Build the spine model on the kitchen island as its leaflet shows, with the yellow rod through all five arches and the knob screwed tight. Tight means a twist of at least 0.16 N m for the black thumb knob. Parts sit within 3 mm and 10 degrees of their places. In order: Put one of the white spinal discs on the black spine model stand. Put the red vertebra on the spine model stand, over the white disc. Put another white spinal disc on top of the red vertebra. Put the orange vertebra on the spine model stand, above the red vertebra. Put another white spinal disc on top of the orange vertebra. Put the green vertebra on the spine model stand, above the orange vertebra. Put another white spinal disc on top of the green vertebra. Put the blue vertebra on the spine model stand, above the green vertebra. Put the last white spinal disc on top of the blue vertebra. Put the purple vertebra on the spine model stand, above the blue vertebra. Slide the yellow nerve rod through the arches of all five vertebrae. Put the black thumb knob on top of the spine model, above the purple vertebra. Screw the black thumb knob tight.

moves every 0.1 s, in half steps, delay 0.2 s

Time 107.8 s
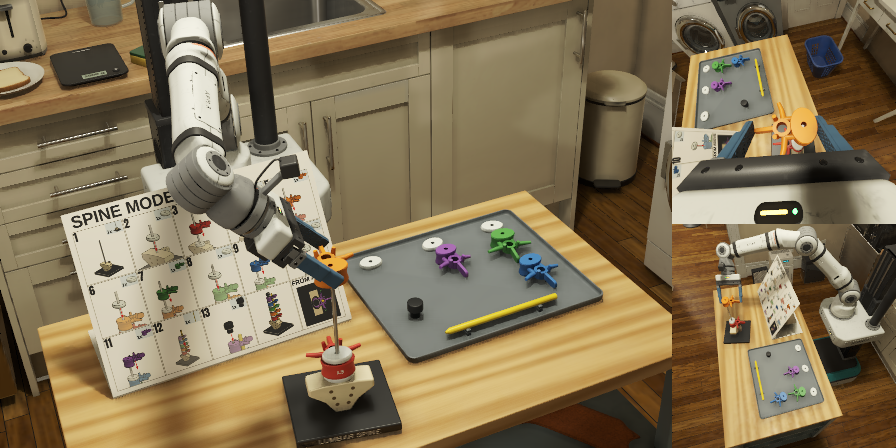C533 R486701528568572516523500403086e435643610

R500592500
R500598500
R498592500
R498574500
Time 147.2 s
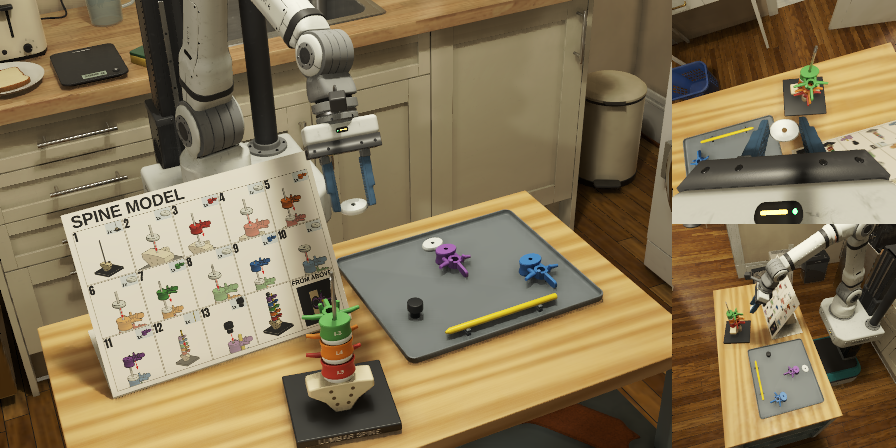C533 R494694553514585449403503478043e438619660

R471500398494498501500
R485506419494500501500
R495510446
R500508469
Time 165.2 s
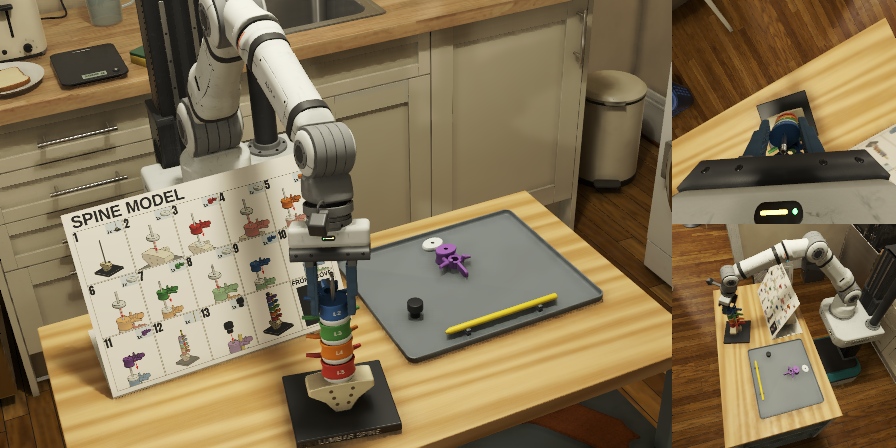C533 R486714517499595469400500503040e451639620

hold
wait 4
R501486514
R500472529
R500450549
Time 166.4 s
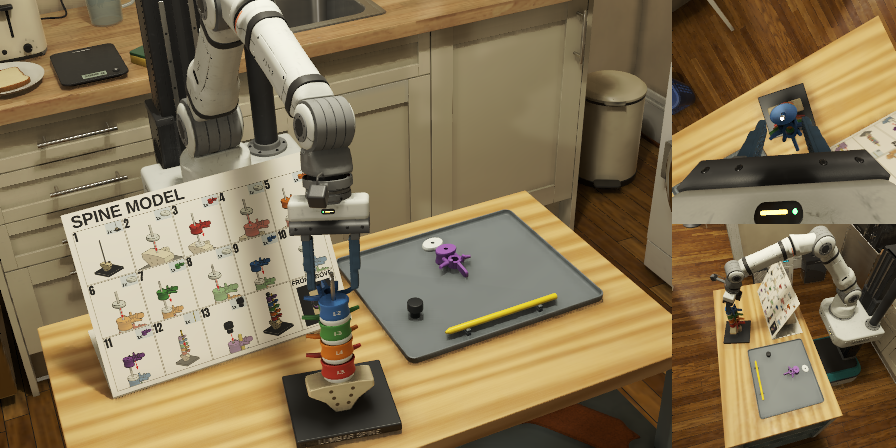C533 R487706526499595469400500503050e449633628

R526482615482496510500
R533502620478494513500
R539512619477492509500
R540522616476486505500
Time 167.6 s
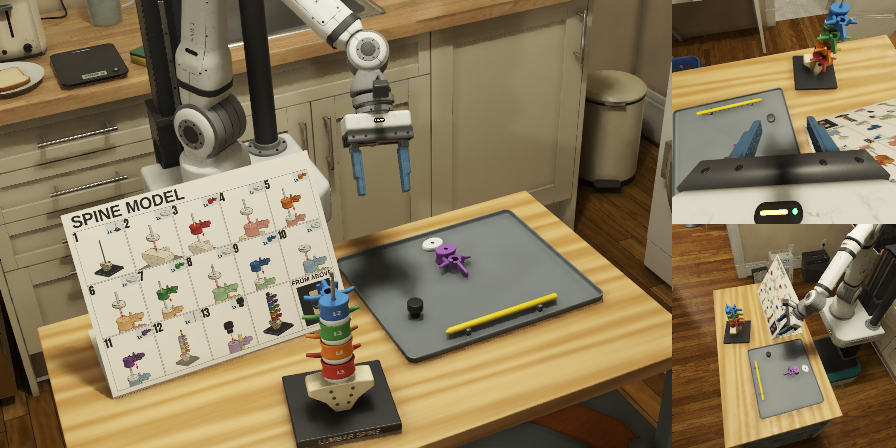C533 R510710592510577437403492475064e436617672

R551574600507468493500
R552582593511470494500
R551588588514472497500
R543594573517478503500
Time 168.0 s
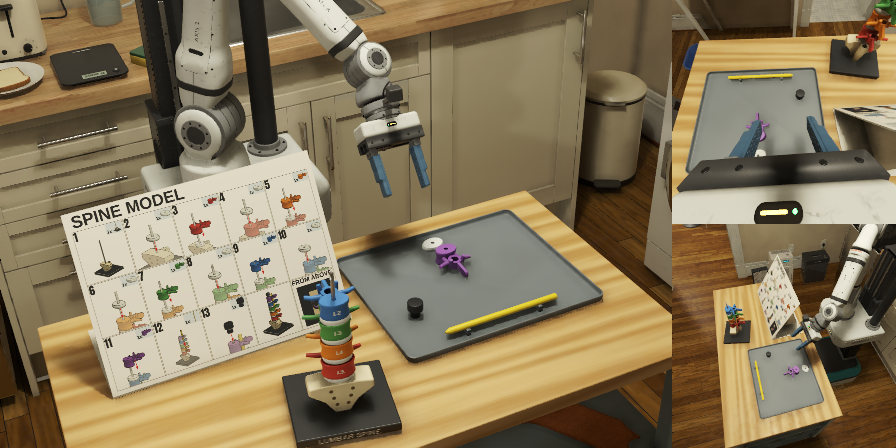C533 R520723614528575440411497455064e439617673

R536594554515484505500
R526578529512492508500
R515556511507496507500
R506534501503500505500
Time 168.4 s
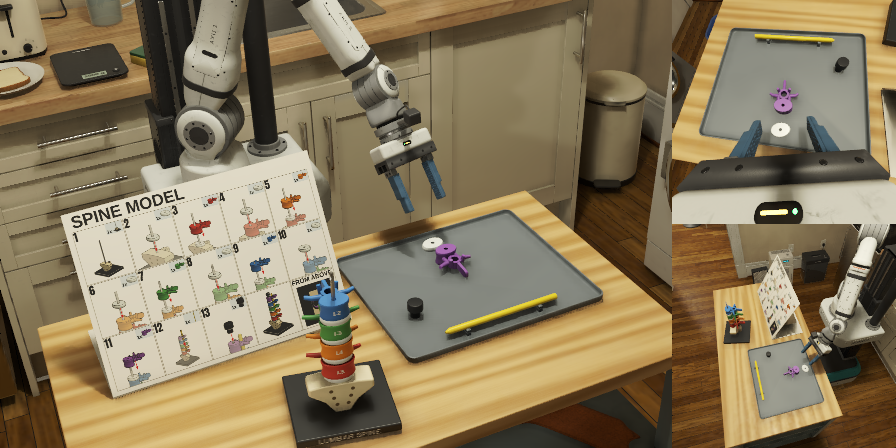C533 R529742629536581453419502441064e453620671

R504520497
R504508499500500502500
R500502500
hold
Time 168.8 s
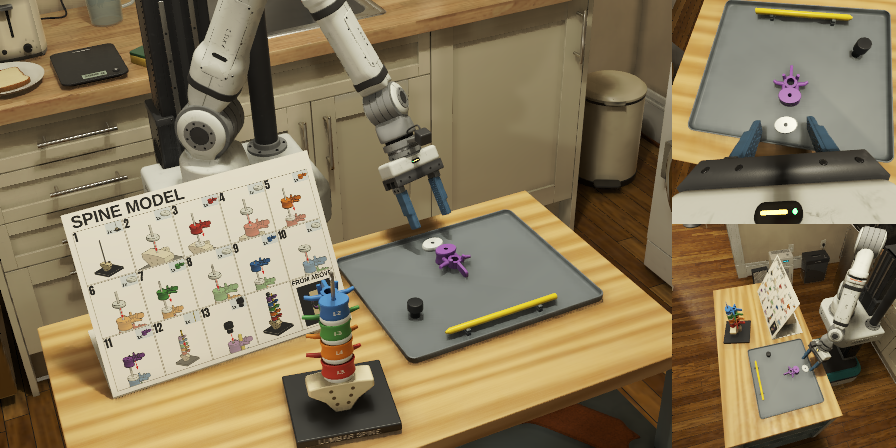C533 R532750630533583456420500440064e462624669

hold
hold
R501512496500500500491
R504524491500498500500
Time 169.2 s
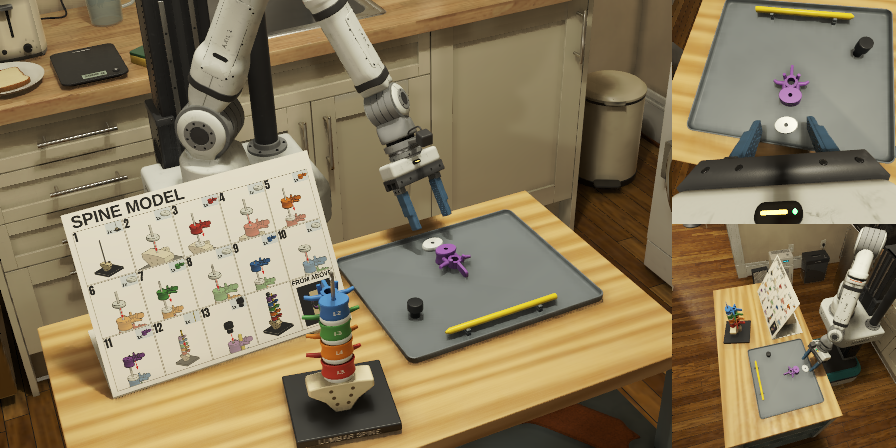C533 R532751630533584456420500440064e462624669

R506534489
R506536489
R503534493
R502530498
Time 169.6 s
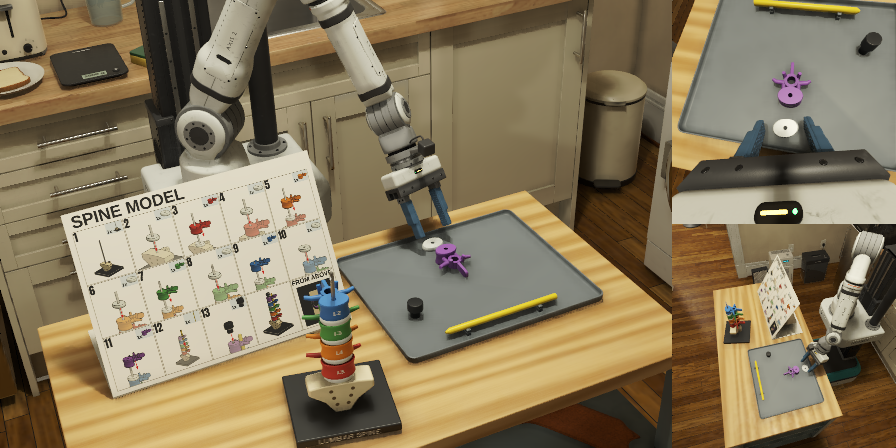C533 R532756629533584457421500439055e466626668

R500522500
R500514500
R500506500
hold
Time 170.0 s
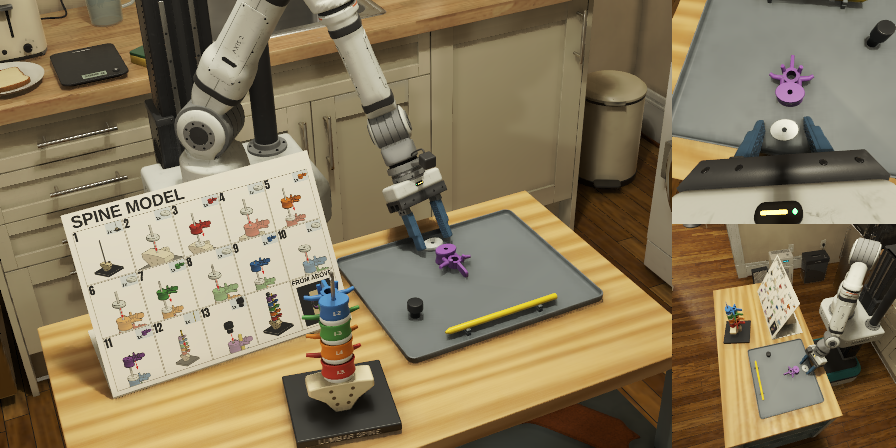C533 R533761628533584457421500439055e472629666

hold
R500500502500500500460
R500500500500500500460
R500500500500500500460
R500500500500500500460
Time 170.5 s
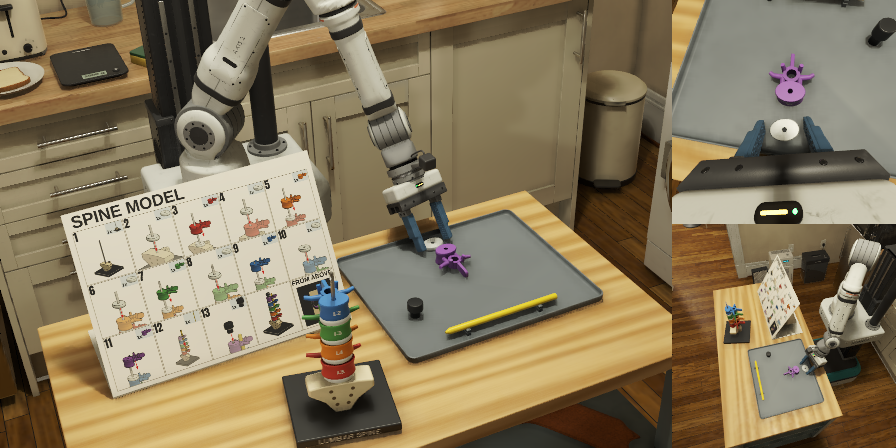C533 R533762628533584457421500439050e473629665

R500500500500500500490
R500500500500500500490
R500500500500500500490
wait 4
R498482500
R498462500
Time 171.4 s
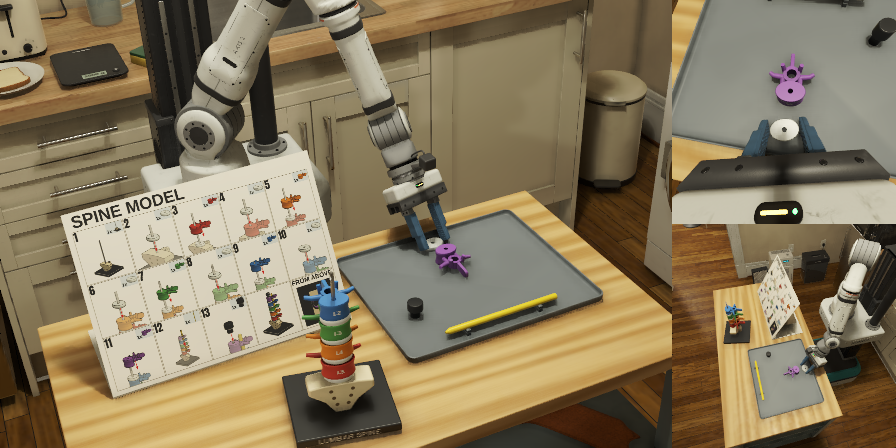C533 R533762628533584457421500439043e473629665

R498438498500500498500
R498424492499500496500
R492408479496504493500
R481400465492506489500
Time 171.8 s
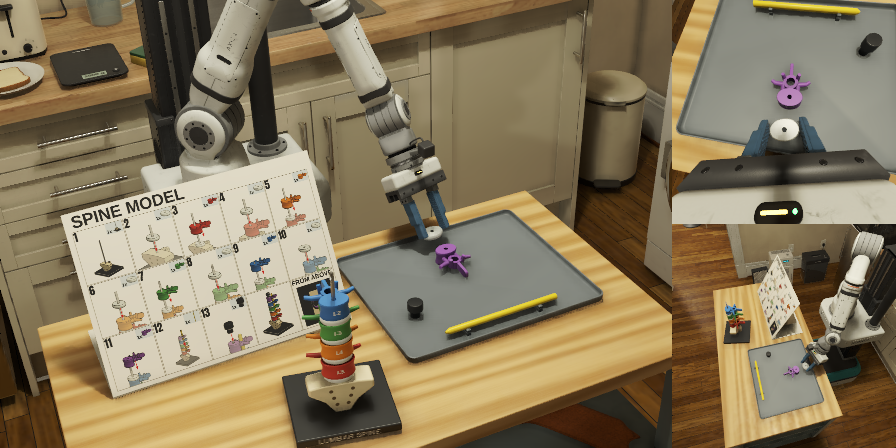C533 R532753628534583457421501439043e467626667

R466398446488510490500
R457404429487514497500
R450412416488518500500
R447418411490520502500
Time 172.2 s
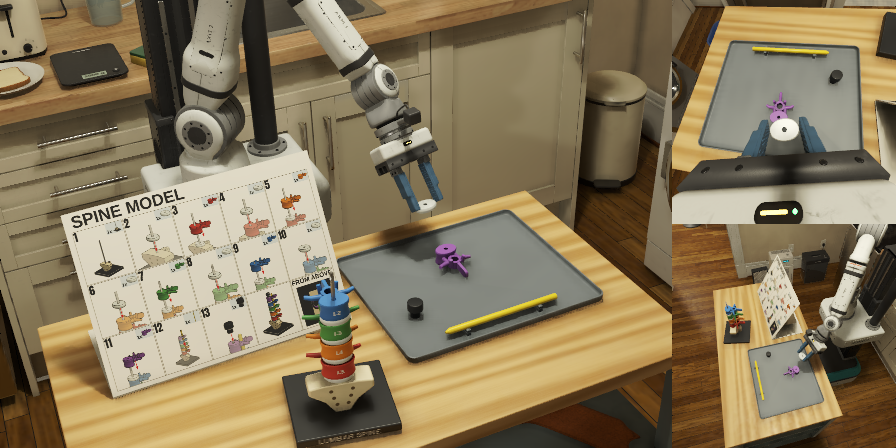C533 R528733620537578450418502443043e449619670

R444424407493520504500
R443428403495520505500
R443434401497522507500
R443438399501522506500
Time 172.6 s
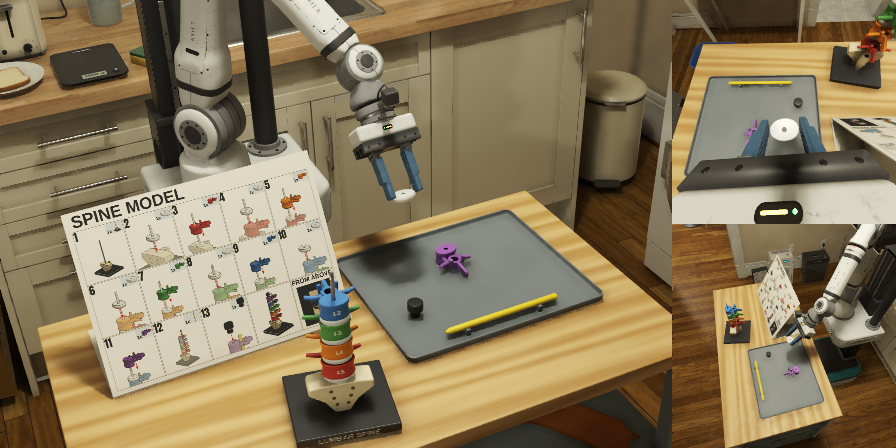C533 R516717602528576441411498454043e436617673

R444444397503520505500
R446446395503518505500
R447450392505516505500
R449454392507514503500
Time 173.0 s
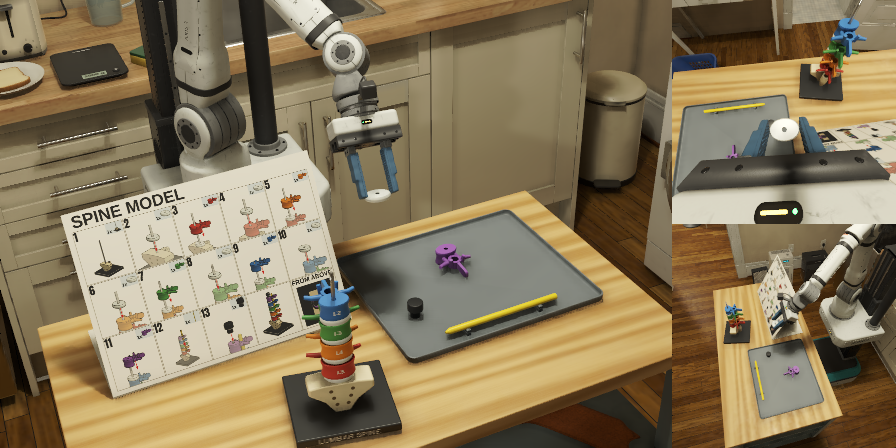C533 R504705581517577439406495467043e432617672

R452460387508510500500
R454464385508508500500
R459470382508504498500
R466478382507500496500
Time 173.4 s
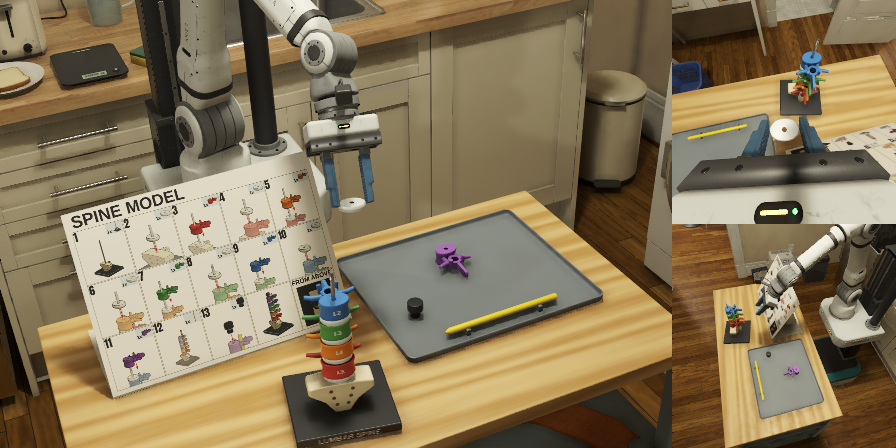C533 R494696559511581442403495475043e435617666

R474488385507498494500
R485498395
R495506417502500498500
R501508445500500498500
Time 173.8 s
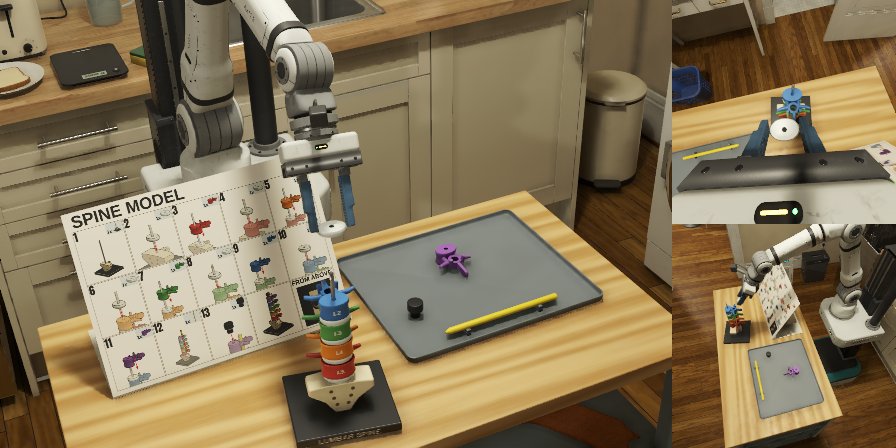C533 R487692536513584447403499475043e439621651

R504506469
R503504483
R503504493
hold
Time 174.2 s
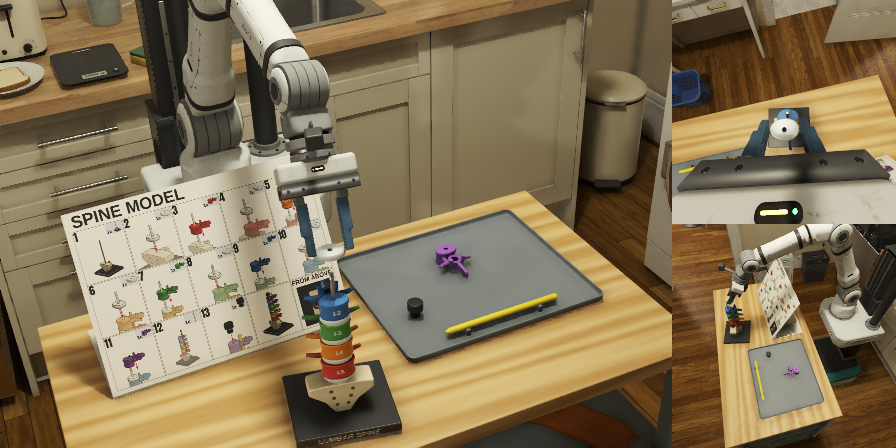C533 R487694526514584448403500475043e442625640

R500498500
hold
hold
hold
hold
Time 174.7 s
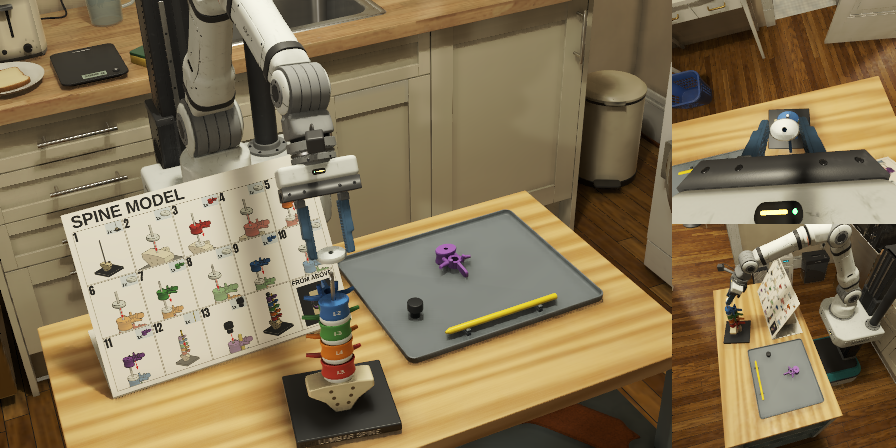C533 R487694525514584447403500475043e443626639

R501502484500498500500
R500504469
R499510465500498500500
R500512478
R500512490
R499512496
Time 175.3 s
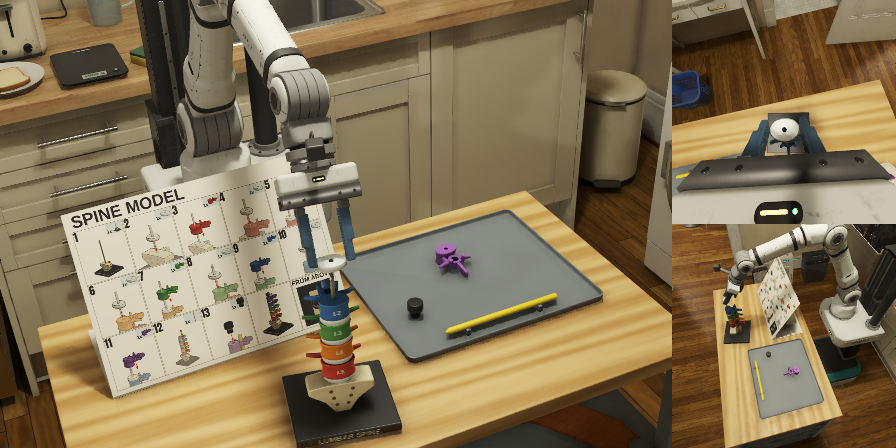C533 R487695520514584448403500474043e444628636

R500508500
hold
hold
hold
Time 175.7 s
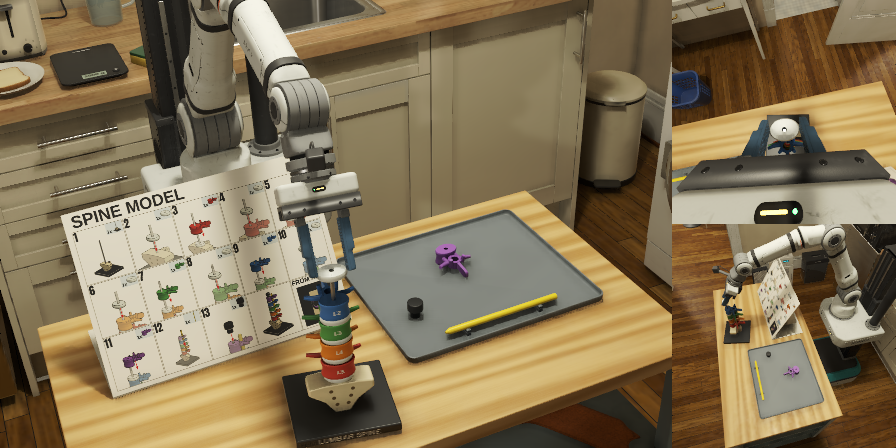C533 R487697519514584448403500474043e444629634

R498510500
R498522500
R500534500
R500538500
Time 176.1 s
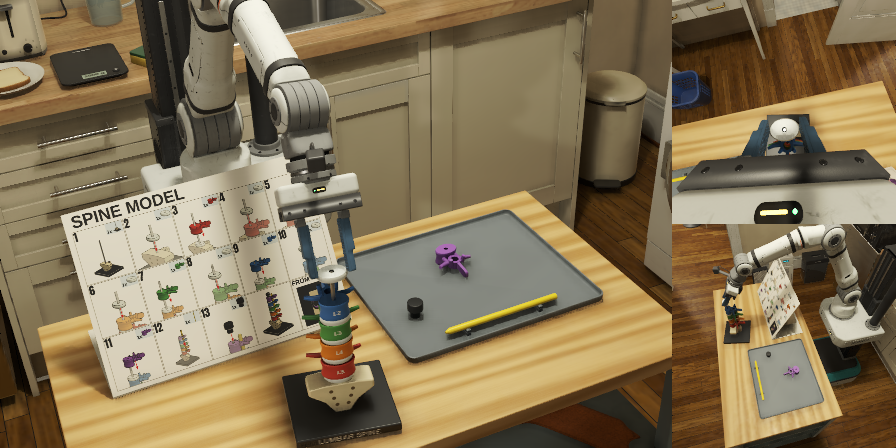C533 R487698519514584448403500474043e444629634

R500534500
R500528500
R500520500
R500514500
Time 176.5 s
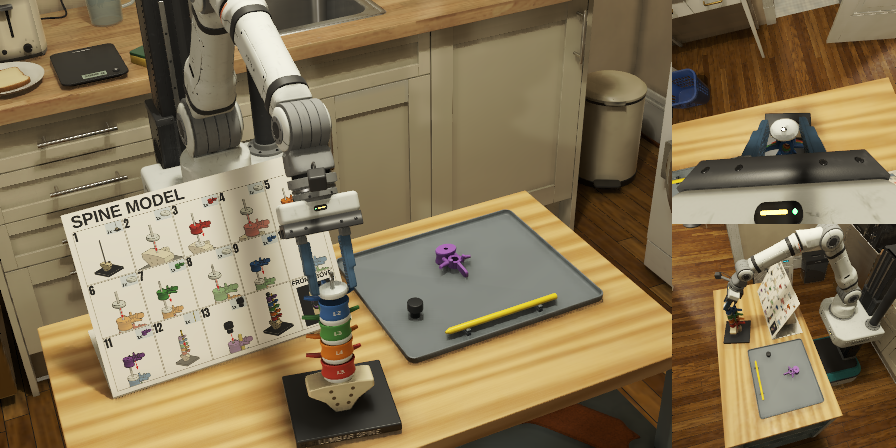C533 R487705519514584448403500474043e445629633

R500508500
hold
hold
R500502500500500500514
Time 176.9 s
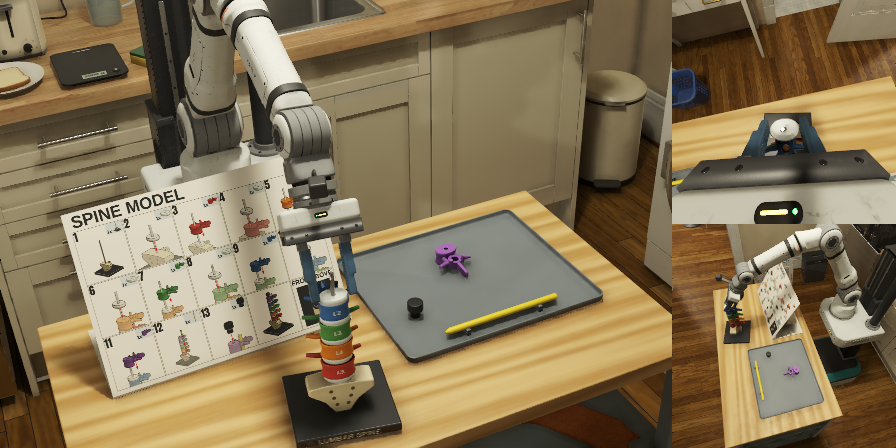C533 R487708519514584447403500474043e445630632

R500502500500500500511
hold
hold
hold
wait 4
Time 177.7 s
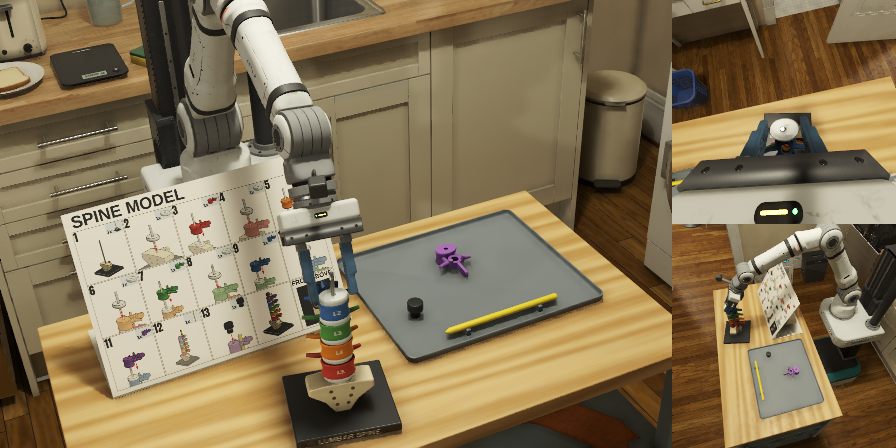C533 R487708519514584447403500474050e445630632

hold
R497486513
R492470528
R487450548
R484442562502502498506
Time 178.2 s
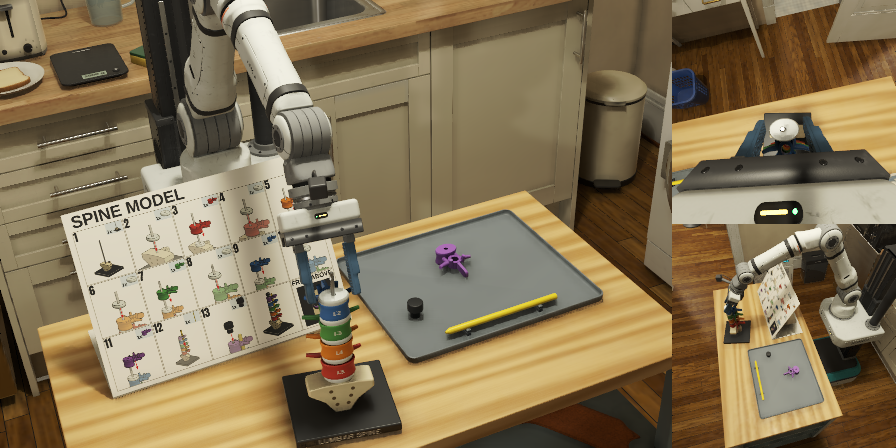C533 R487708519514584447403500474054e445630633

R491438575502508491500
R501446586507516484500
R515466583512528477500
R525486574517538474500
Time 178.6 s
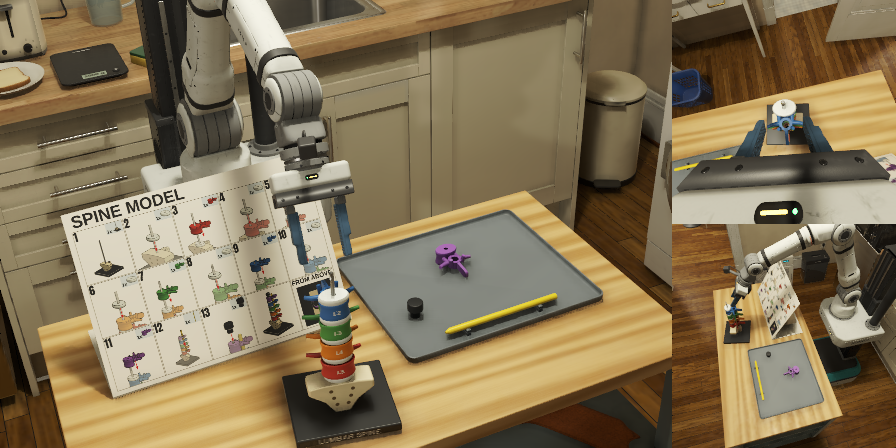C533 R484697531515584447403503476056e440623645

R530502565523544471500
R533508561525546470500
R534514558525546472500
R536518558525546474500
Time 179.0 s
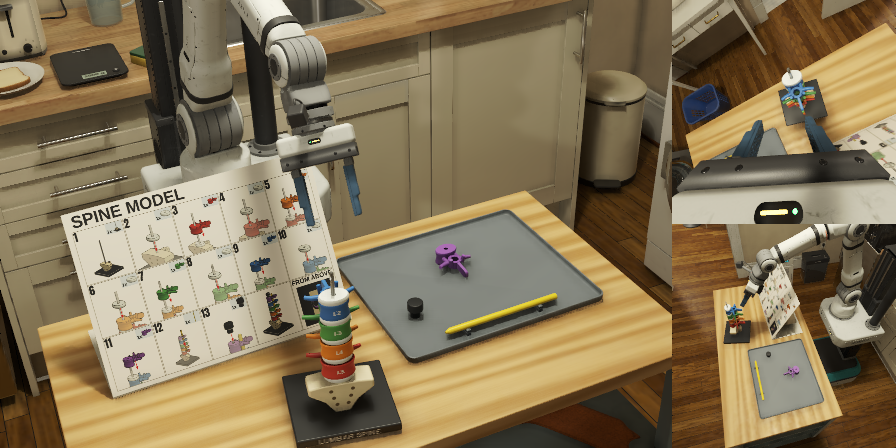C533 R489692546518586452402521501060e437620655

R536520558526546476500
R536520556526548478500
R536524554527548480500
R538526554529548482500
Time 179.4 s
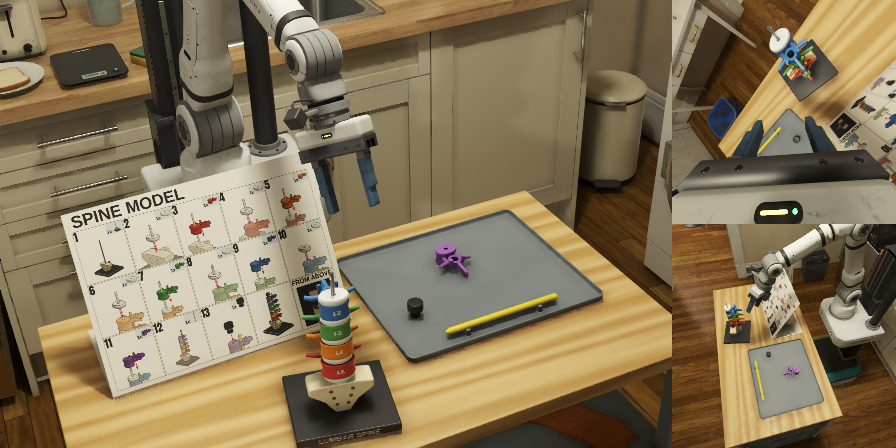C533 R496696558521589460414536536060e437619659

R535526552529548484500
R537528552528548486500
R537528552528550488500
R537530552529550490500
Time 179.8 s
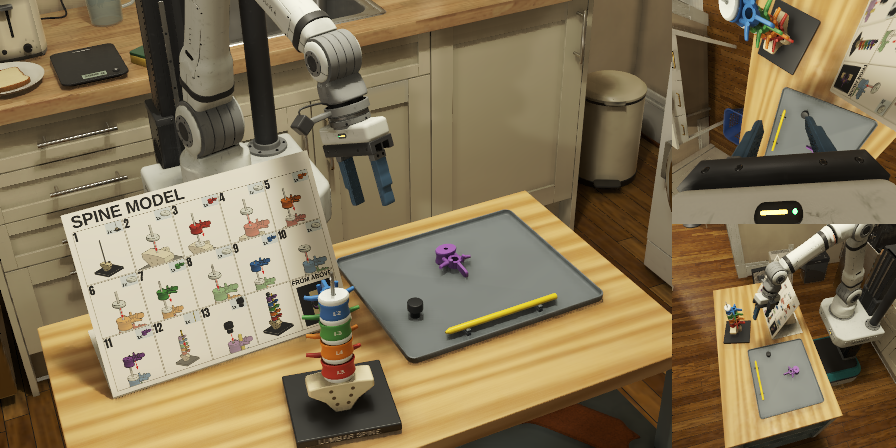C533 R504701569521593470437536569060e439619659

R535532552527550492500
R535534550527552494500
R535532550528552496500
R534534548526552499500
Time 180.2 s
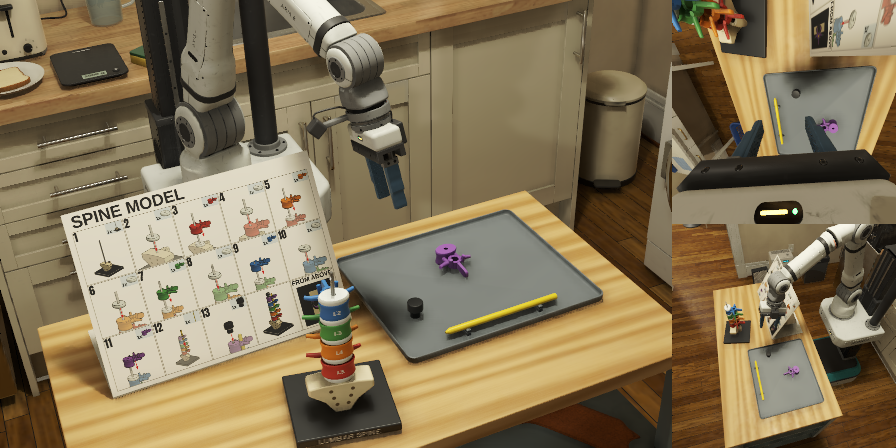C533 R511707579520596481468525592060e443620658

R534536548527552501500
R534536546525552501500
R532536545525552503500
R532538545524552507500
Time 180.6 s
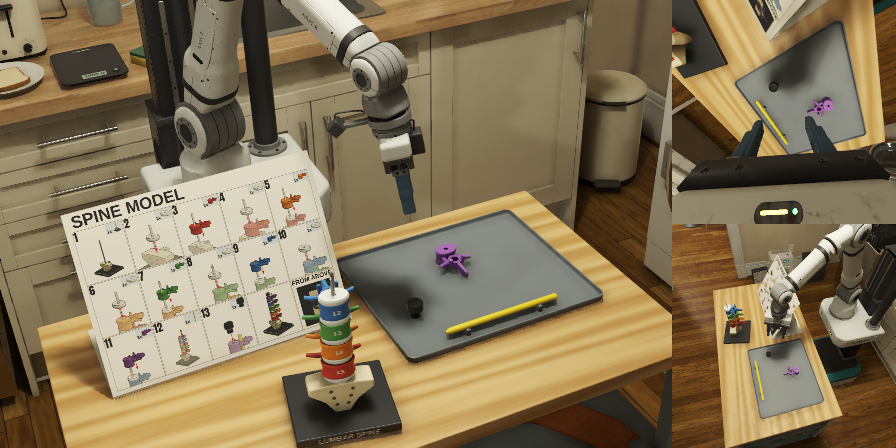C533 R519714589517598492504507600060e448622655

R530540545524552509500
R532540545522552510500
R527540543521554512500
R527540541519554514500
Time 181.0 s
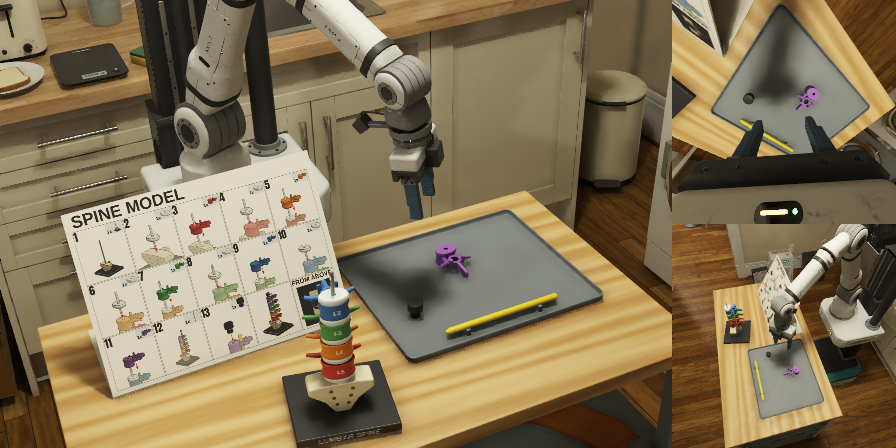C533 R525722598512599503540492591060e455624652

R526542539520552516500
R524544538518552519500
R522546536516552519500
R520548537515552522500
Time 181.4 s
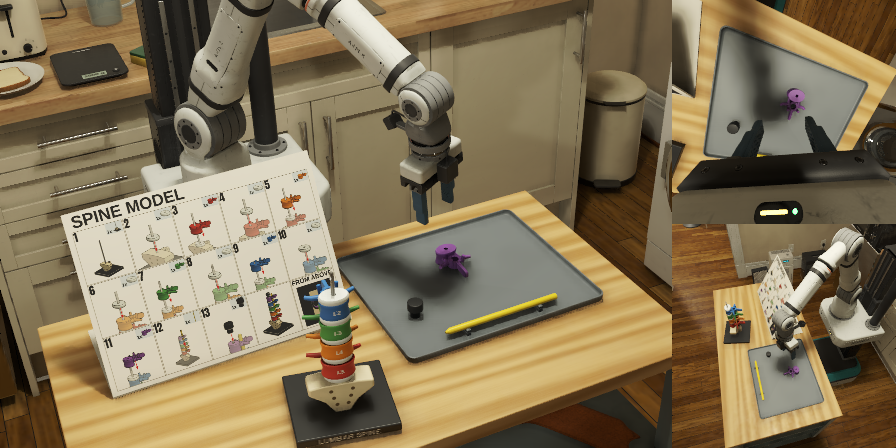C533 R531730606506599514571486568060e463628649

R517554535515546522500
R514558536513540522500
R510552529510526518500
R504540520507514513500
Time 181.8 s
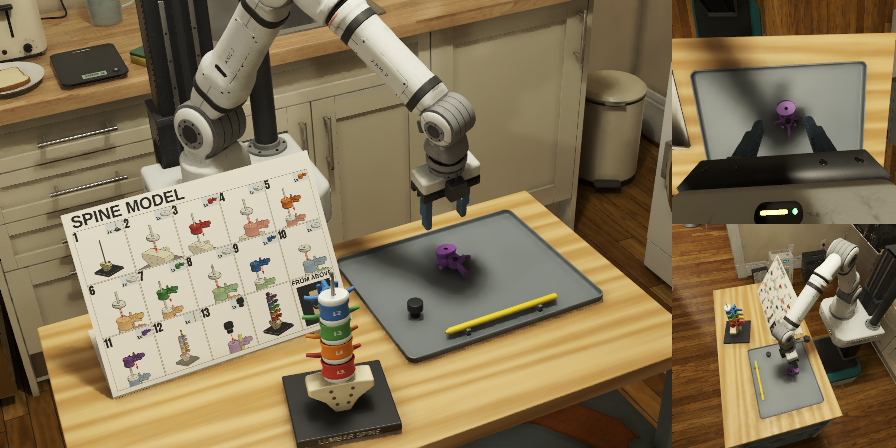C533 R535740614499597524592492538060e472634646

R500526510
R497516507503500504500
R498506502
hold
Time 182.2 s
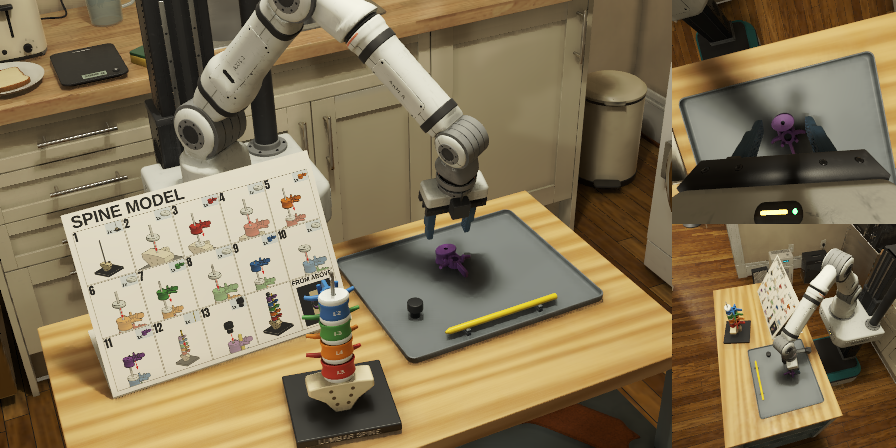C533 R537749618493595529597499525060e478639644

R500500500
hold
hold
hold
R496510503500502500492
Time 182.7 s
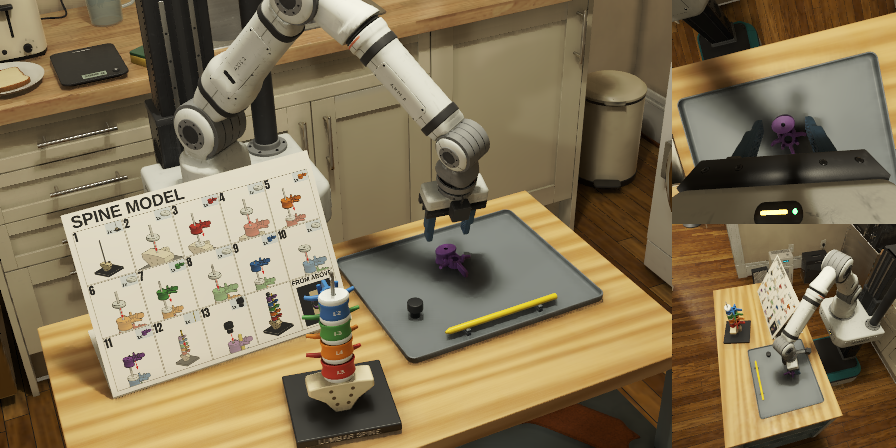C533 R536750618492595530597500526060e479640643

R493524507
R491534508
R493534507
R495534503
R498530502
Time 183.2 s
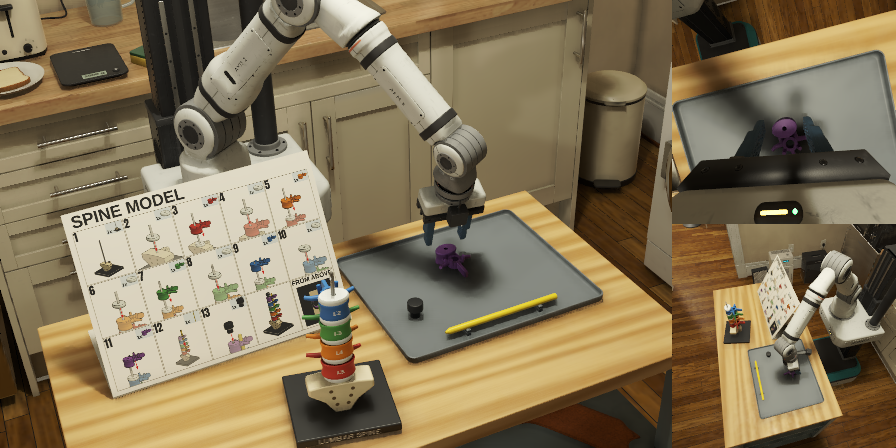C533 R535754619492595530597500525052e480640643

R500522500
R500514500
hold
hold
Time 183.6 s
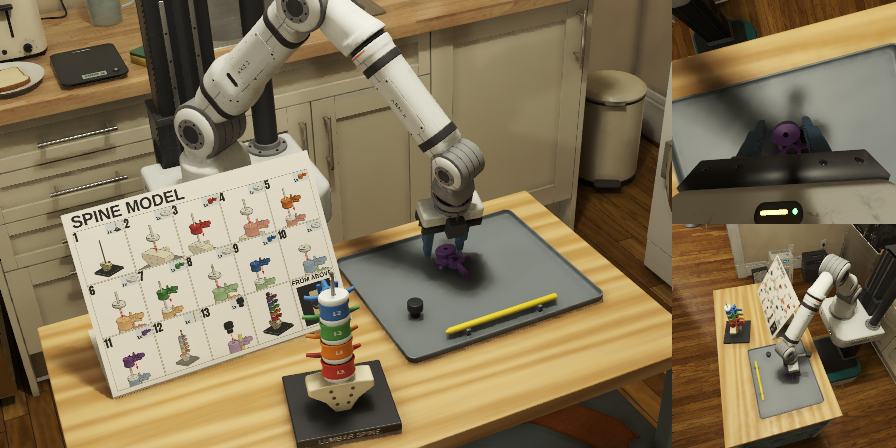C533 R535760620492595530597500525052e482643642

hold
R500500500500500500460
R500500500500500500460
R500500500500500500460
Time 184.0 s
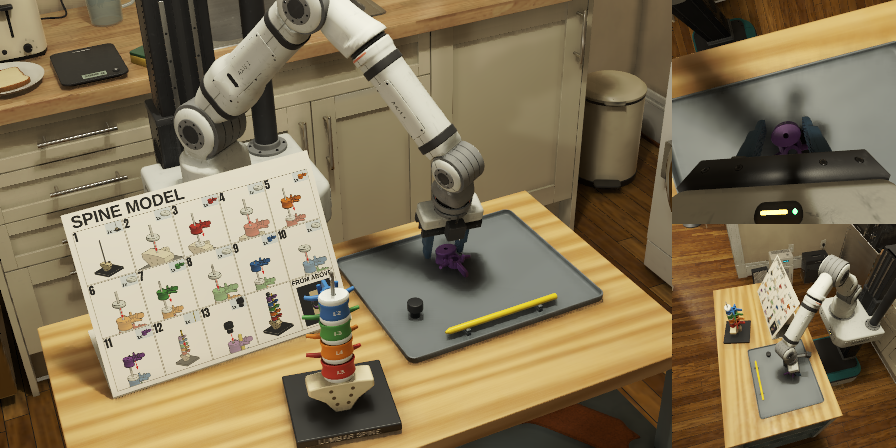C533 R535761620492595530597500525052e482643641

R500498500500500500461
hold
hold
hold
hold
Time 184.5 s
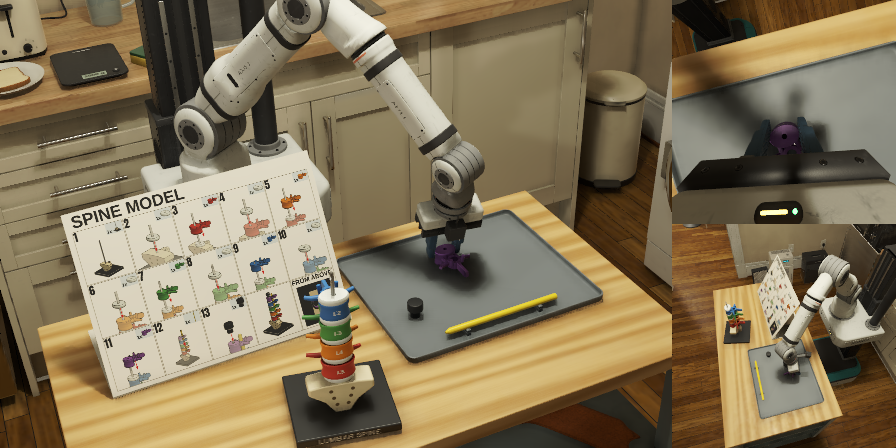C533 R535761620492595530597500525038e482643641

R500480500
R500460500
R500436500497498496500
R500422498497494495500
R496408493493484487500
R493404485492472481500
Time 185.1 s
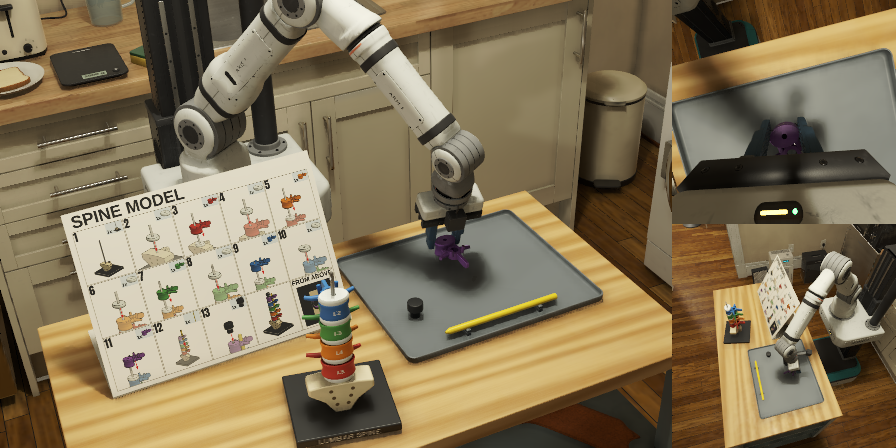C533 R535754620493595530597499525038e479640643

R487412478489460478500
R486424472489452478500
R483434469487448478500
R481436465486446480500
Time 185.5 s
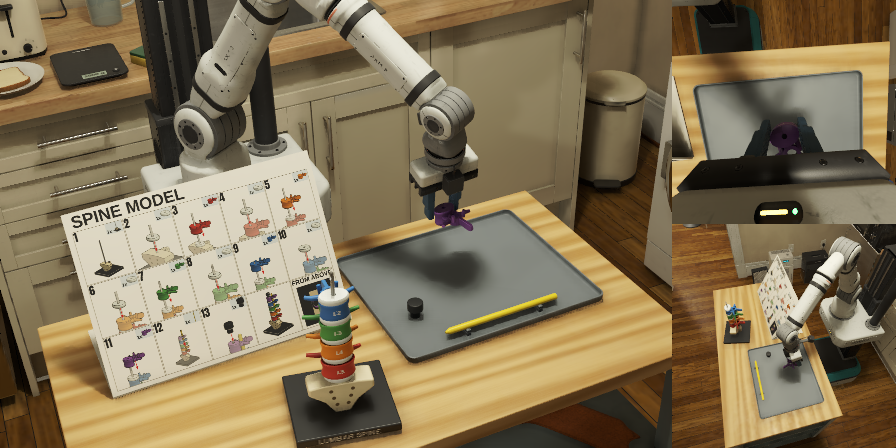C533 R534736617499597523590490542038e469631649

R478438462484444483500
R475440458485444485500
R472442453483446485500
R471442449481446488500
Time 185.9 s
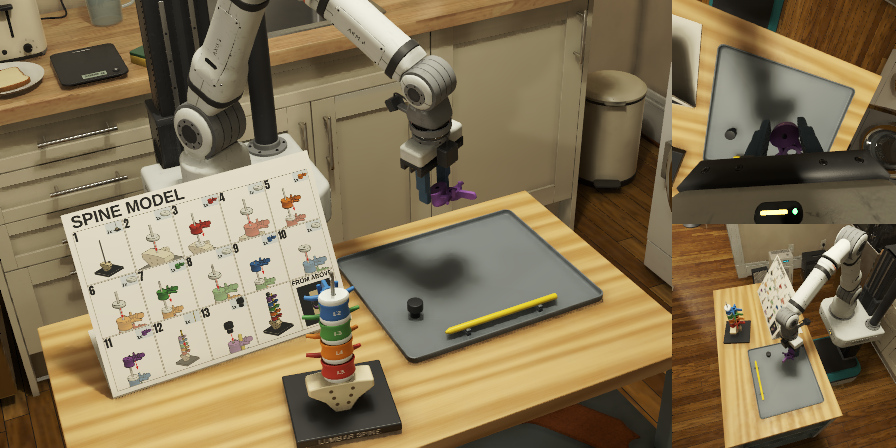C533 R530722610506599515566485574038e459626653

R469444447480446490500
R468448443480444492500
R465450440480444494500
R465450438479446496500
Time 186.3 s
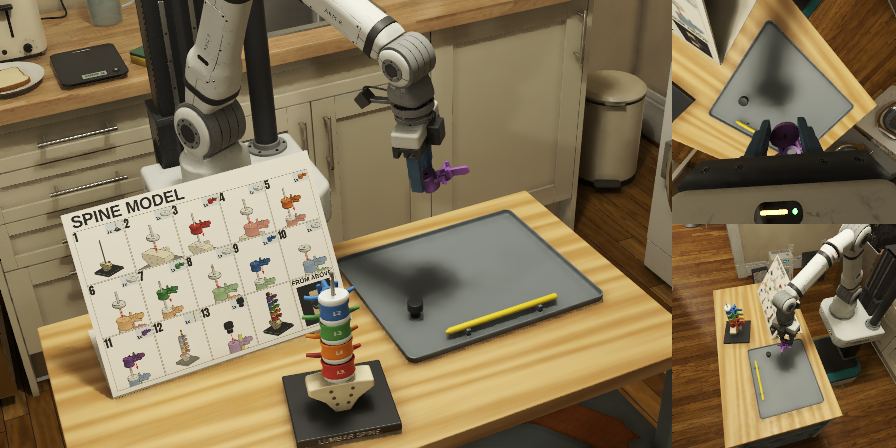C533 R524711600510599505532492594038e452622656

R464454436479446498500
R462456434478444500500
R459460431478444502500
R461460428478446504500
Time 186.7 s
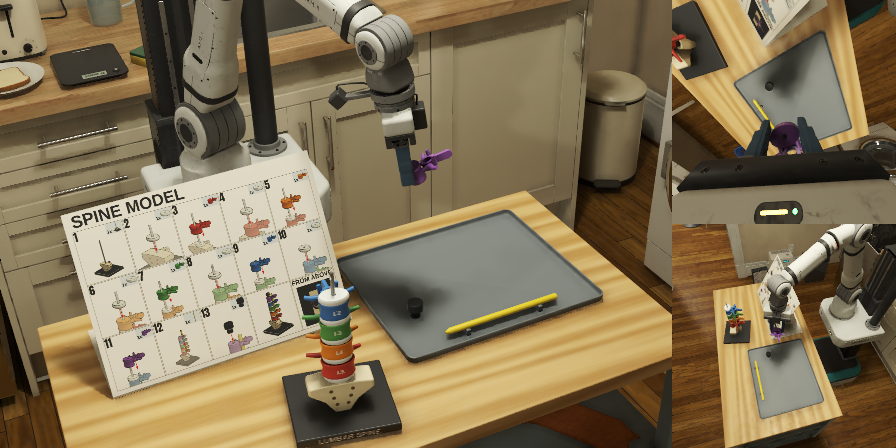C533 R516701588513599496494505600038e447621656

R460464426479446508500
R460468424480444510500
R460472424480444512500
R460476423480446514500
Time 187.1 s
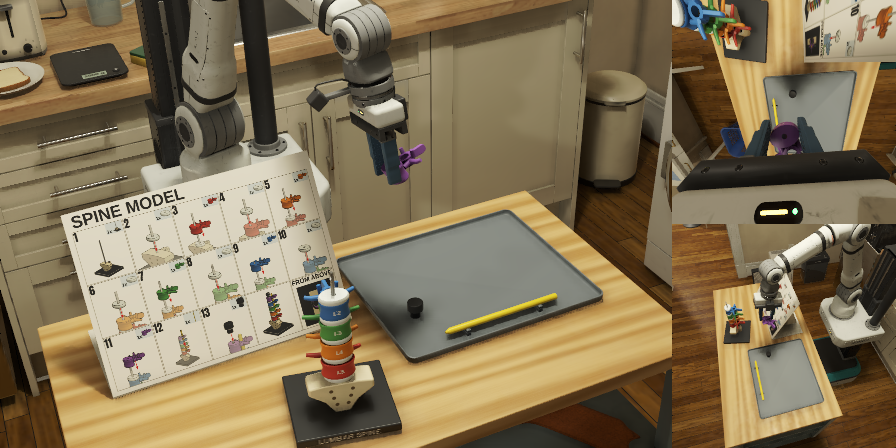C533 R508693574513598486457518588038e444621654

R462480422481446516500
R461484420483446516500
R463488420485446517500
R463494420486446519500
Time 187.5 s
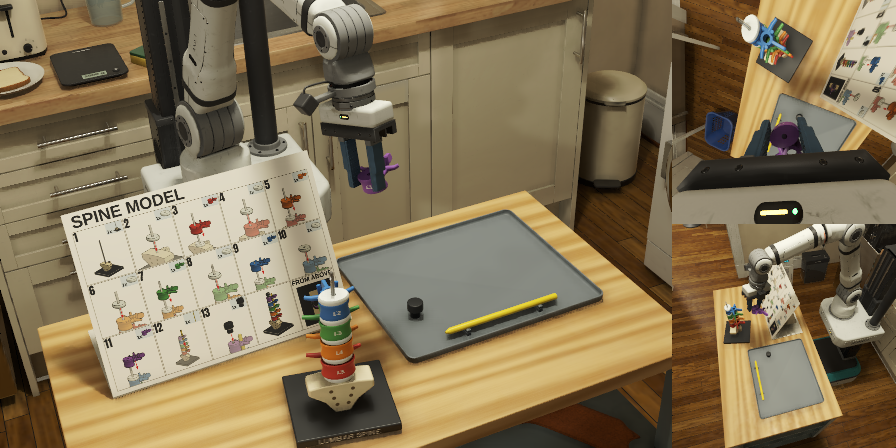C533 R500688558510597478425522563038e444622649

R467500421488446523500
R469506421488448523500
R473516418492454520500
R479524419493460518500
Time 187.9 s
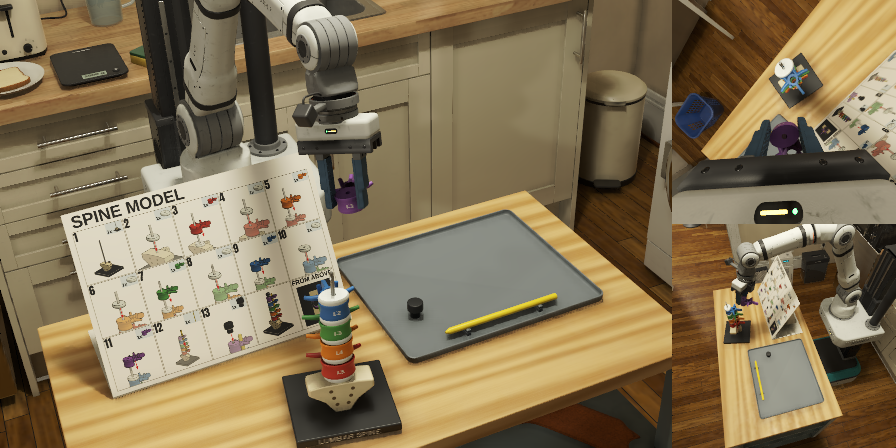C533 R492686542506596472405514528038e446626641

R486528433497474513500
R492524453497488507500
R497516474498496502500
R499510484
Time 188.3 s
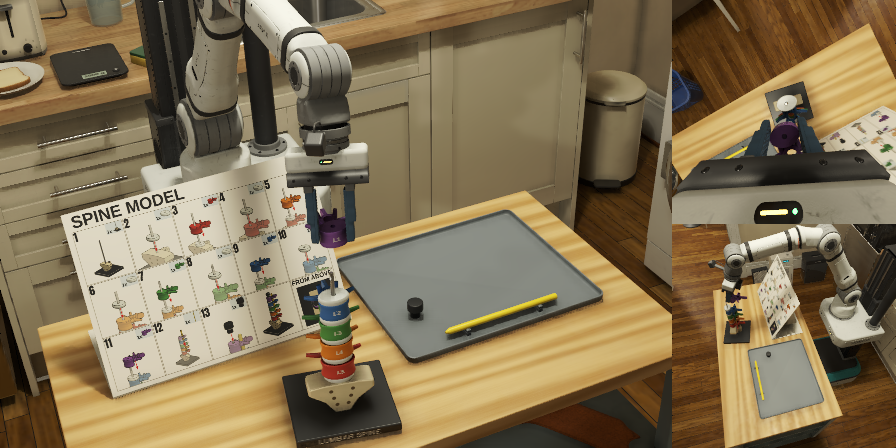C533 R487691527501595470400501501038e448632629

hold
hold
hold
hold
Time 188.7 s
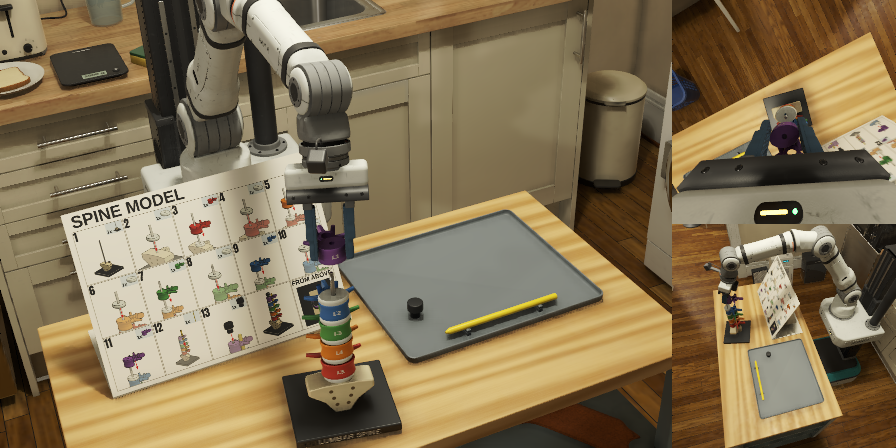C533 R487693522501595469400500499038e449635626

hold
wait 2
R497502486500502500500
R497504474500504500500
R496508472500504500500
